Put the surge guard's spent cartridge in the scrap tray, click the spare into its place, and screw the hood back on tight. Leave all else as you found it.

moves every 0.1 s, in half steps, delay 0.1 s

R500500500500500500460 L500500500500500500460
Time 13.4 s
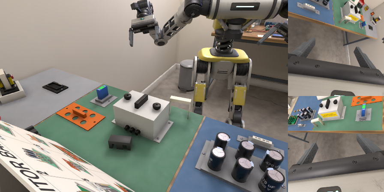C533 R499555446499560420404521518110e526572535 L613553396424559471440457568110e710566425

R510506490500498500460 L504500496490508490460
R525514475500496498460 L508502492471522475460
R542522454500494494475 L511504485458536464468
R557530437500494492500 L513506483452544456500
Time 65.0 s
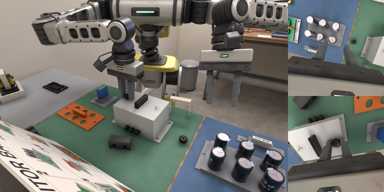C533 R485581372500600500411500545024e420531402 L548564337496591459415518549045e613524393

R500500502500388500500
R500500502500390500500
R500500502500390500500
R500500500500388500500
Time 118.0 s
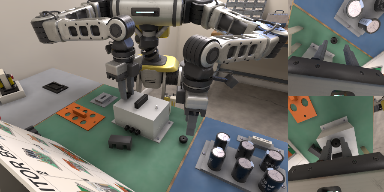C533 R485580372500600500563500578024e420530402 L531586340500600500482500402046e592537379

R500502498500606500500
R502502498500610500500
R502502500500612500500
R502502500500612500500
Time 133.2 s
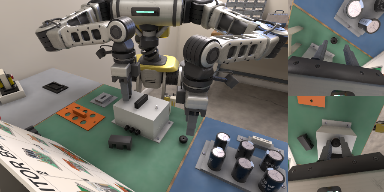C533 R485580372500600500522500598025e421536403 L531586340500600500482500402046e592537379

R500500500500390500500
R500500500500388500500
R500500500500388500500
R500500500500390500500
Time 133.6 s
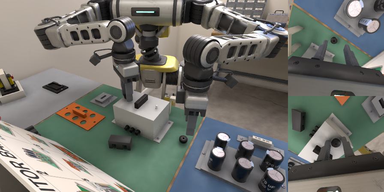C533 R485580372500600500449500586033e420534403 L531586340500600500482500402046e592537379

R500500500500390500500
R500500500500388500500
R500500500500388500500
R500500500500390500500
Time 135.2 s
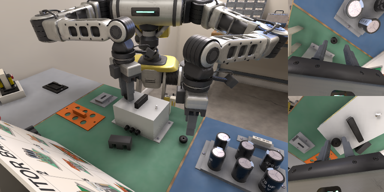C533 R485580372500600500567500426033e419528402 L531586340500600500482500402046e592537379

R500500500500390502500
R500500500500390502500
R500500500500388500500
R500500500500388500500
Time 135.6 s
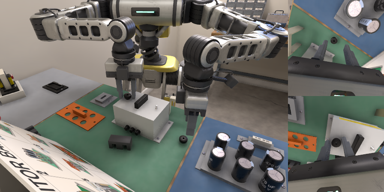C533 R485580372500600500600500500033e420527402 L531586340500600500482500402046e592537379

R500500500500390500500
R500500500500404500467
R500500500500482500500
R500500500500566500500
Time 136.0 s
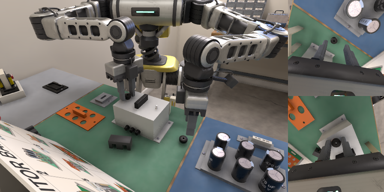C533 R485580372500600500570500571024e419526402 L531586340500600500482500402046e592537379

R500500500500604500500
R498500500500610500500
R498500500500610500500
R498500500500612500500
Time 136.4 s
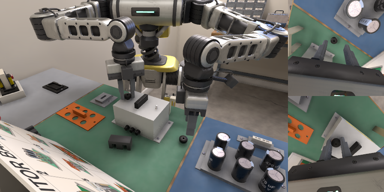C533 R485580372500600500599500516024e419527402 L531586340500600500482500402046e592537379

R498500500500612500500
R498500500500612500500
R498500500500612500500
R498500500500610500500
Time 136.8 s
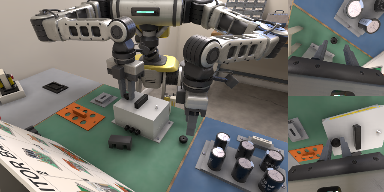C533 R485580372500600500578500437024e420528402 L531586340500600500482500402046e592537379

R498500500500610498500
R498500500500612498500
R498500500500612500500
R498500500500612500500
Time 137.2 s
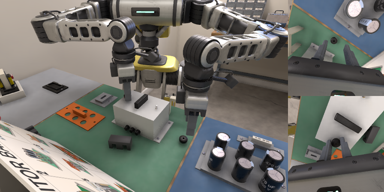C533 R485580372500600500506500400024e420529402 L531586340500600500482500402046e592537379

R498500500500612500500
R498500500500610500500
R498500500500610500500
R498500500500612500500
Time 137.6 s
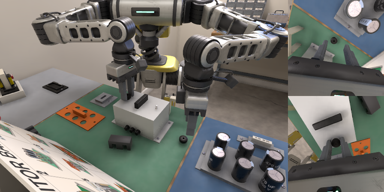C533 R485581372500600500430500428024e420531402 L531586340500600500482500402046e592537379

R498500500500612500500
R498500500500610500500
R498500500500610500500
R498500500500612500500
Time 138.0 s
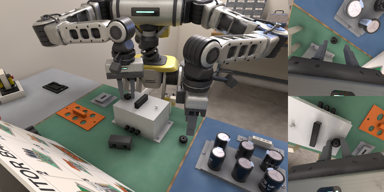C533 R485581372500600500400500504024e420532403 L531586340500600500482500402046e592537379

R498500500500612500500
R498500500500612500500
R498500500500612500500
R500500500500610500500
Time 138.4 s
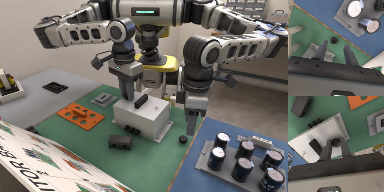C533 R485581372500600500436500577024e420534403 L531586340500600500482500402046e592537379

R500500500500610500500
R500500500500604500500
R500500500500566500500
hold
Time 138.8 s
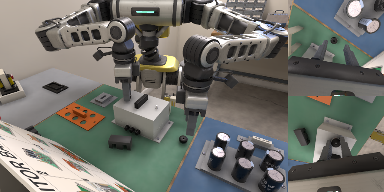C533 R485581372500600500512500599024e421536403 L531586340500600500482500402046e592537379

hold
R500500500500500500500
R500500500500492500510
R500500500500456500509
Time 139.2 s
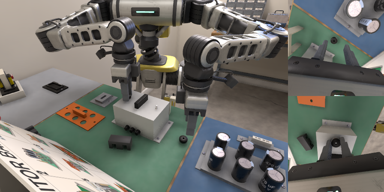C533 R485581372500600500522500598024e421536403 L531586340500600500482500402046e592537379

R500500500500416500500
R500500500500398500500
R498500500500394500500
R500500500500394500500
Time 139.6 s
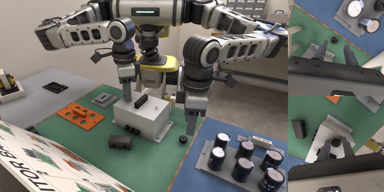C533 R485581372500600500470500595033e420535403 L531586340500600500482500402046e592537379

R500500500500394500500
R500500500500394502500
R500500500500394500500
R500500500500394500500
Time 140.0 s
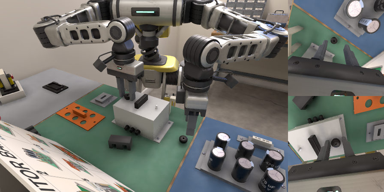C533 R485581372500600500411500545033e420533403 L531586340500600500482500402046e592537379

R500500500500394500500
R500500500500394500500
R500500500500394500500
R500500500500394500500
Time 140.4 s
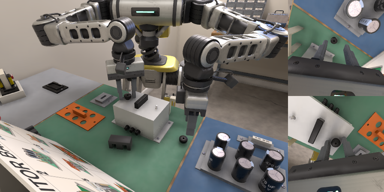C533 R485581372500600500405500468033e420531402 L531586340500600500482500402046e592537379

R500500500500394500500
R500500500500394500500
R500500500500394500500
R500500500500394500500
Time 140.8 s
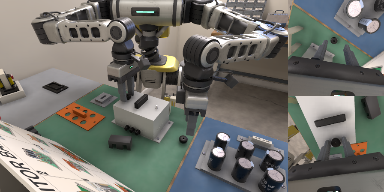C533 R485581372500600500457500410033e420530402 L531586340500600500482500402046e592537379

R500500500500394500500
R500500500500394500500
R500500500500408500467
R500500500500484500500
